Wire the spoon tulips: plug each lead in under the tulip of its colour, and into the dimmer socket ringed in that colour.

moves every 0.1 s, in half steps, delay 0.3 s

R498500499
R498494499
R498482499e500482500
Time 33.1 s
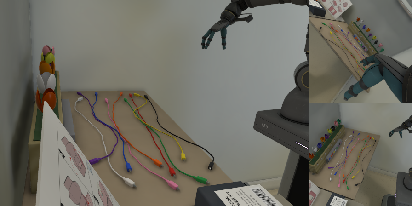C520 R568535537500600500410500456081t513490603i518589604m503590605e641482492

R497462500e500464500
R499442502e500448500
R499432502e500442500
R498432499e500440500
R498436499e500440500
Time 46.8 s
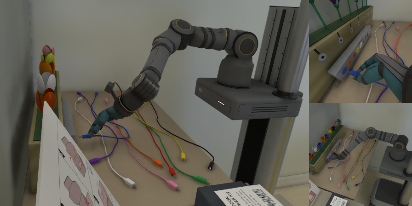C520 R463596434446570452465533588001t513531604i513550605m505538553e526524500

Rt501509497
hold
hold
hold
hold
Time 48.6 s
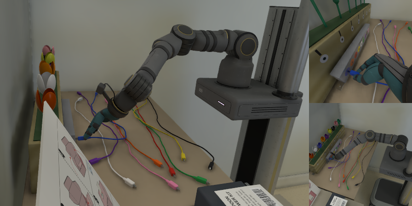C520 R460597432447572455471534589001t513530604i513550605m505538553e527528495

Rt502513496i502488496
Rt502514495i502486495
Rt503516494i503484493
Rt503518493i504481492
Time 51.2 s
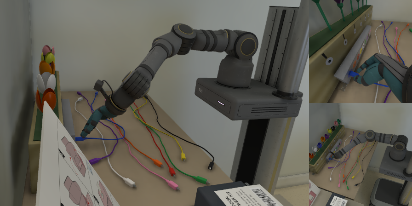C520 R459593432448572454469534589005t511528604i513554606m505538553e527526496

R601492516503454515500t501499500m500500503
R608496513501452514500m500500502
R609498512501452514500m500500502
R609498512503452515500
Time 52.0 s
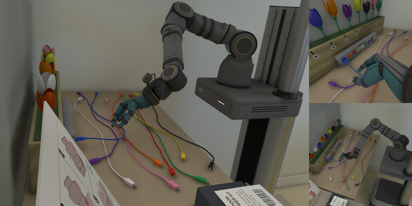C520 R484587436461566436430524567009t512524604i513556606m505537559e526508515

R605512508503452515500
R602520508501452514500
R600528507503452515500
R600534507501452514500e491522498
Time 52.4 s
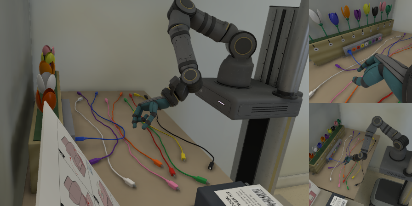C520 R501587437473564429414517548009t512524604i513555606m505537561e527504519

R597538507503454515500e488530493
R590536507501458514500
R577532507501462511500
R561526504501470508500
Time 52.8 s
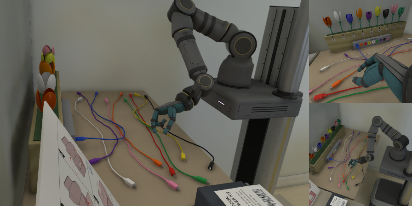C520 R516590438486564424404509525009t512524604i513555606m505537562e527505519

R543518504501478506500
R526510503
R512504502500492503500
hold
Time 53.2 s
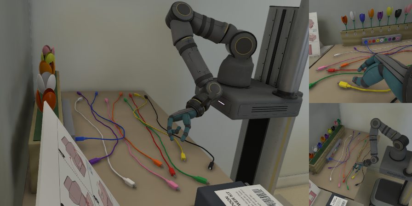C520 R529596439497564423400502505009t512524604i513555606m505537562e525509518

hold
R500500500500500500500
hold
hold
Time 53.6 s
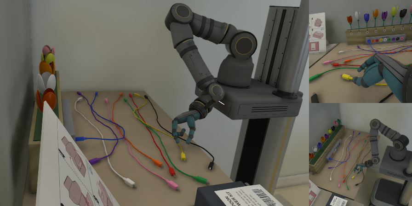C520 R533597439501564423400500499009t512524604i513555606m505537562e525511517

R499502492
R500504482
R499510466500502500500
R498516455
R498526455501504498500
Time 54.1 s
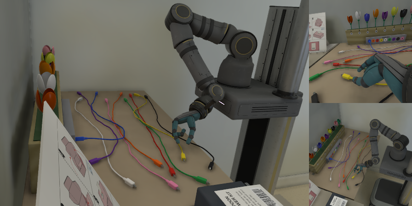C520 R533597439501564423400500499009t512524604i513555606m505537562e525511517

R498532462
R499530476
R500522487
hold
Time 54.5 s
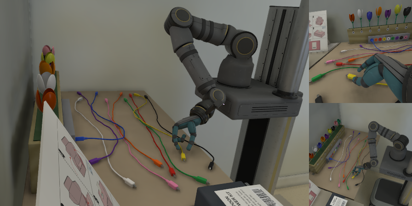C520 R533600432500564423400500500009t512524604i513555606m505537562e525514512

hold
hold
R499500502t500499501
hold
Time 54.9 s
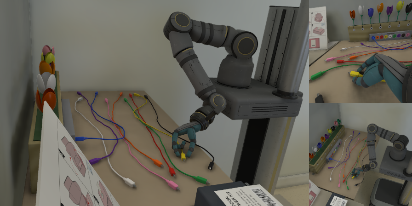C520 R533603430500565424400501501009t513524604i513555606m505537562e524518508

hold
Rt499504500i500494500
Rt499506500
Ri500494500
Rt500506500i501493500
Rt500503500
Rt500508497i501492497
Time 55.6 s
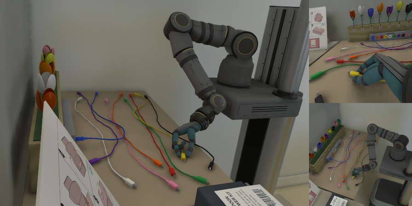C520 R533603430500565424400501501004t513527605i513551606m505537562e524518508

Rt501515494i503486493m500500497
Rt501521491i503481490
R497492500t500514495i502487495
R493476502499502502500t500508497i500492497m500500497
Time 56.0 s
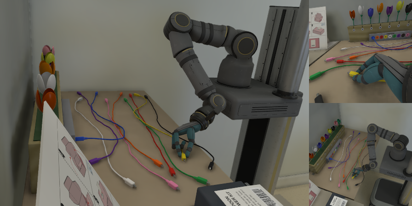C520 R533603430500565424400501501002t514529605i513548606m505537562e524518508

R484452507499510502500i498492497
R471426513500522500500t503508498m500500497
R449410521500536500500e511440534
R422404532500548500500
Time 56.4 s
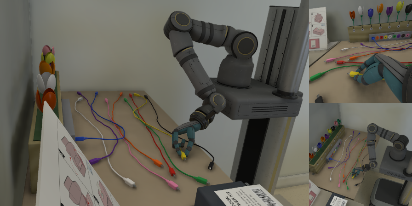C520 R532602430499564424400500501001t512530604i514549606m505537558e524518509

R393410542500556500500m500500498
R374420549500562500500
R360436554500564500500
R355458557500566500500t501509497m500500498e504486527
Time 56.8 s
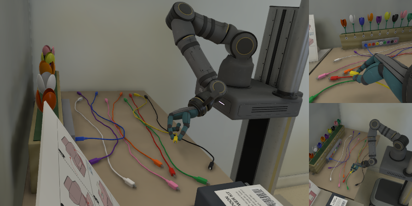C520 R524589433486564425402500519001t514529605i514549605m505537556e526509513

R351482556500564500500e496508515
R348506556500564500500e487530503
R348524556500564500500t501511496i502490496m500501499e483546489
R349538555500564500500t501513496i502488496e481558479
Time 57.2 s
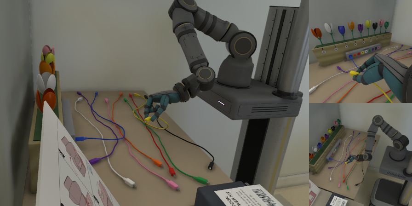C520 R503580441462565434413500550001t514529605i513549605m506537554e528502519

R353550550500562500500t501515495i502486495e481570466
R355558544502562501500t501516494i502484494e484580450
R368564534502558501500t502518493i503482492e488590436
R388564520502550501500i504481492e495592434
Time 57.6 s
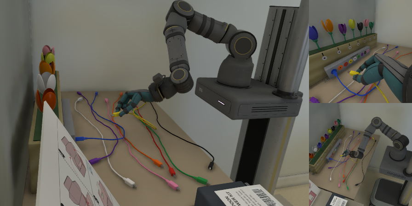C520 R479583450443565449434501575001t514530604i514549605m506538553e526508519

R418556508500540500500e501584436
R448544501500526500500e505560450
R473528498500516500500e505540465
R488514498
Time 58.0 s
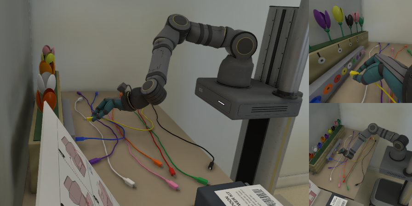C520 R459592455431565468459500591001t514530604i513548605m506538553e524520511

Rt500513495i502487495
Rt500508497i502492497
hold
hold
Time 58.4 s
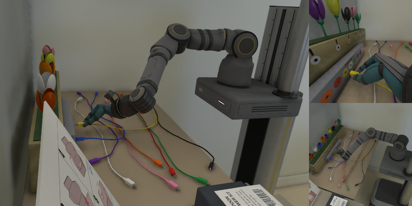C520 R454597455428565475467500595001t514530604i513548605m506538553e524528505

R496500499500498500500t500511497i501490497
R494500498500496500500t501511497i501489496
R493498496
R494498498500496500500
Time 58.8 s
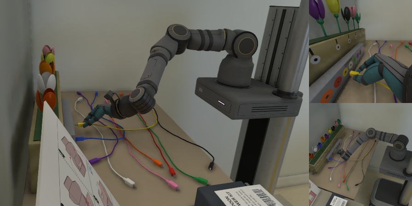C520 R454597455428565475467500595002t514529604i514549605m506538553e524528504

R491498498
R488498495
R485498496
R487500494
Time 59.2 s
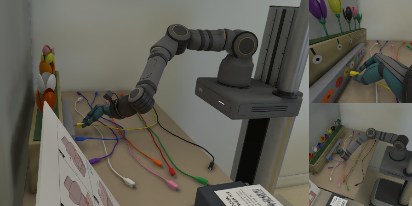C520 R453597455429565474466500594001t514530605i513549605m506538553e524528504

R490498497
Rt501512496i502488496
Rt502515494i503486494
Rt502517493i503483493
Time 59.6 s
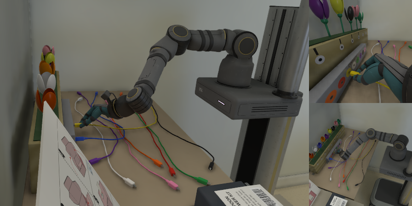C520 R452597454429565474465500594001t513530605i513549605m506538553e525529503

Rt502519492i503481491
R496500499t503520492i504478490
Rt503522490i504476488
R496500499
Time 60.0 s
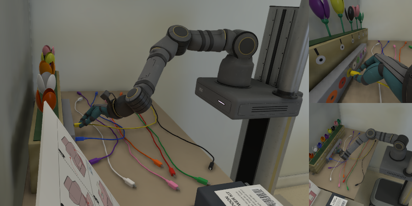C520 R451597454429565474465500594000t513530604i513549605m506538553e525529503

Ri504477489
hold
R494500498t503520492i503478490
R491500495t503519492i503479491
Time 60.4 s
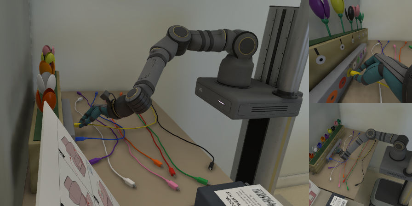C520 R451597454429565474465500594000t513531604i514549605m506538553e525529503

R488500493i503480491
R485500493t503518493
R484500492
R485500493i503480491
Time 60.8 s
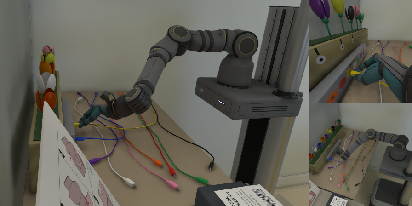C520 R451597454429565474466500594000t513531604i515549606m506538553e525529503

R488500493
hold
hold
Rt505517494i504481492
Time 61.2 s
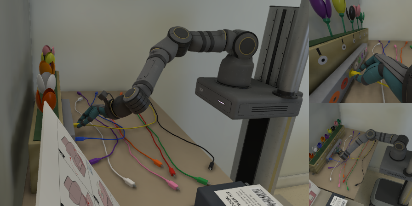C520 R450597453429565474466500594000t512531604i513549605m506538553e525530502

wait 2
R494500498t503509497i502489496
R498500499t500501500i500499500
R500500500t500499500i500501500
R504498501t500498500i500501500
R510486503500496500500t500498500i500501500
R516470506500492500500t501497500i500502500
R526454503499480502500t501495500i500503499m500500502
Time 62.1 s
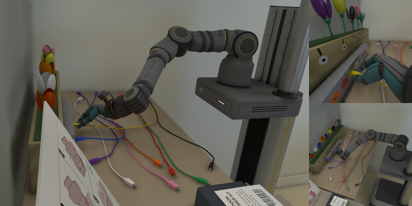C520 R450597453429565474465500594002t512530604i513551606m506538553e525530502

R537446499499464502500i500503499m500499506
R553454479500448500500i500502499m500499504
R567468462500434500500t500498500i500501500m500499506
R580482444500428500500m500500504e503450549
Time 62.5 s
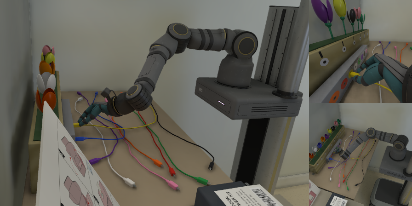C520 R452594453430565471462500593006t512527604i513554606m506538553e524526505

R586492433500424500500m500500504e504462542
R588496427500424500500i500499500
R588496425500422500500m500500502
R588496425500422500500
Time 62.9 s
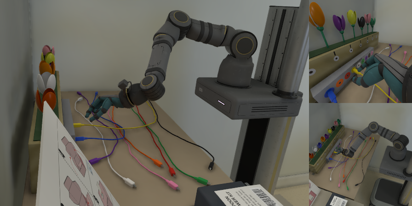C520 R461588448441564452437500578010t513524604i513556605m506537559e524516513

R588496425500422500500
R588498425500424500500
R587500422500424500500e500500513
R585504422500422500500e497512510
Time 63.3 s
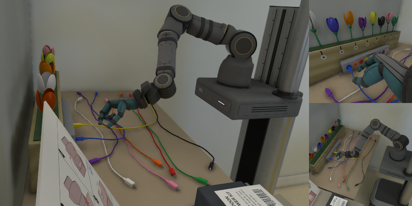C520 R475588436463564433412500547010t513524604i513555605m506537562e525511518

R582510422498422499500e493524505
R582520422498422499500e490540500
R579528423498422499500
R580536421500422500500
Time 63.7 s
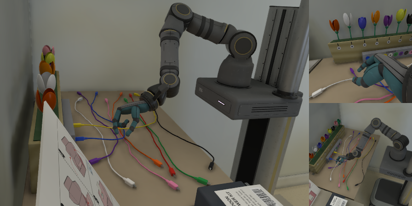C520 R489588424492565424400499510009t513524604i513555605m506537562e525510519

R578540424500424500500
R570538431500432500500
R561534441500442500500
R543526457500456500500
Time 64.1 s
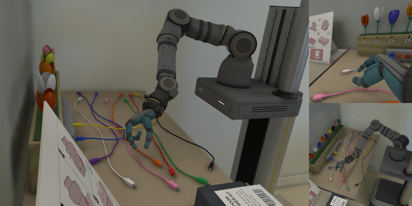C520 R502591412523564427405500470009t513524604i513555605m506537562e524517519

R531518471500470500500
R517510486500482500500
R509504492
hold
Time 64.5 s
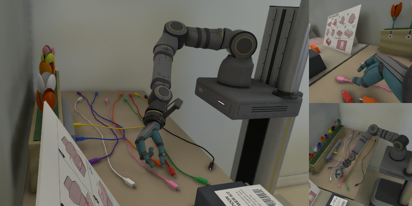C520 R513596403545565438419500441009t513524604i513555605m506537562e523527514

hold
hold
hold
R509500489
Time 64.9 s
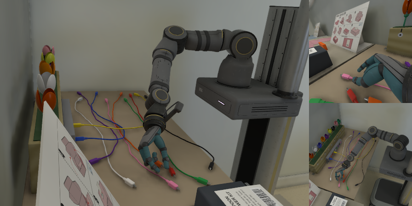C520 R515598401550565442424500435009t513524604i513555605m506537562e523530513

R519504480
R531516466498500499500
R535526461
R527530470
R518526481
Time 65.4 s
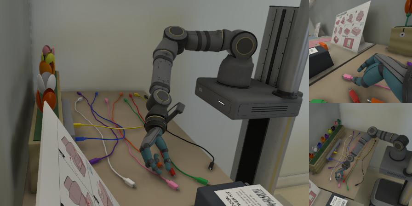C520 R516598399550565442424500435009t513524604i513555605m506537562e523530512

hold
R501508498
hold
hold
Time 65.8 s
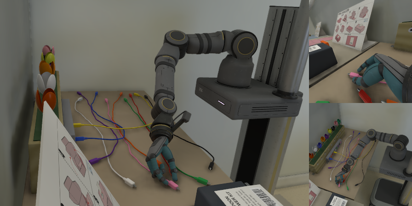C520 R520602394550564442424500435009t513524604i513555605m506537562e524534507

hold
Rt500502500i500498500
Rt500504500i500496500
R502500501i500496500
Rt500504500i500496500
Rt500504500i500496500
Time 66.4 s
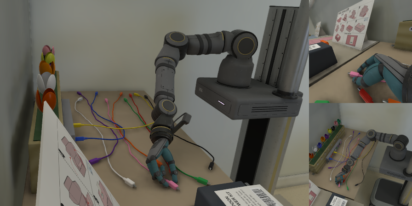C520 R520603394550564442424500435008t513524604i513554605m506537562e524535507

R499500502i501495500
Rt500500499i500499500
Rt500507498i501493497m500500499
Rt501514495i502486494m500500497
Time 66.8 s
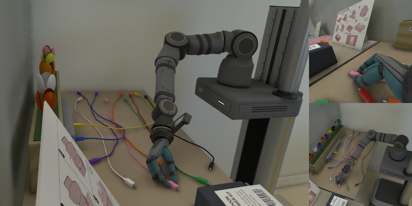C520 R521603394550564442424500435003t513528604i513550606m506537562e524535507

Rt501513496i502488495
Rt500507498i501494498m500500497
Rm500500497
hold
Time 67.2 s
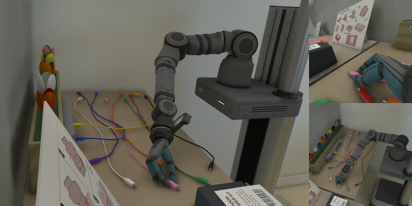C520 R520603394550564442424500435001t513529604i513548605m506537561e524535507

Rm500500497
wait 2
Rm500500498
hold
R499496502
R498484506500502500500m500501498
R491466514500506500500
R482440529500518500500
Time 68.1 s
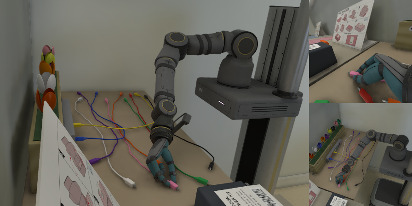C520 R520603394550564442424500435001t513529604i513549605m506537555e524535507

R469420547500532500500
R449414577500548500500
R432418605501560498500
R419428627501568498500t501508497i501493497
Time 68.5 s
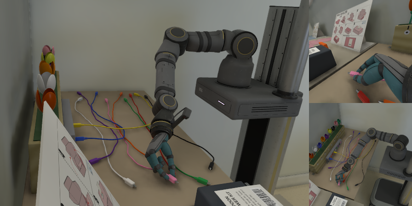C520 R519598396547564440422500438002t513529604i513549605m506538553e524531508

R411438637501570498500t501510497i501491497
R407446641500572500500t501512496i502489496e527420577
R405452642500572500500t501513495i502487495
R403464643500572500500t502515495i503485494
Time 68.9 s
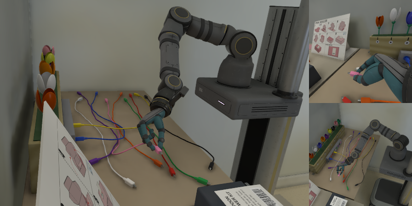C520 R509586410528564428407500464002t513529604i513549605m506538553e524513516

R403476643500572500500t502516494i503483493
R402492645500572500500
R400504643500572500500t502516494e514488537
R402516642500572500500e506502531
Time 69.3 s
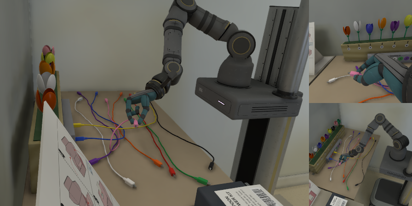C520 R494579431500564423400500500001t513530604i514549605m506538553e529502527

R400524641500572500500e498514524
R401530639501570498500e494520516
R403534638501570498500e490528512
R400534638503570500500e487536510
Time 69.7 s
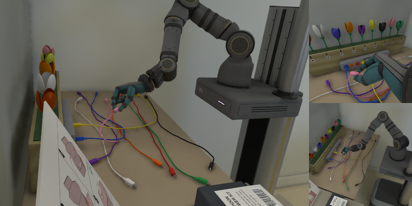C520 R478579453472564428407500536001t513530604i513549605m506538553e532498533

R400536635502572501500e483542502
R399542627502572501500e478552492
R400548612500572500500e472564477
R409554586500564500500e470572465
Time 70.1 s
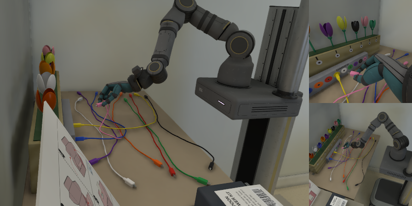C520 R463584474449564442425501567001t513530604i513549605m506538553e531502536

R423554553500554500500e470578455
R446546525500540500500
R464534506500526500500
R482522500
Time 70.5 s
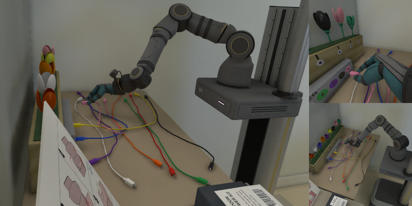C520 R447591491432564464454501589001t513530604i514549605m506538553e527510534

R491510498t502511496i502489496
Rt502506498i501493498
hold
R500500500
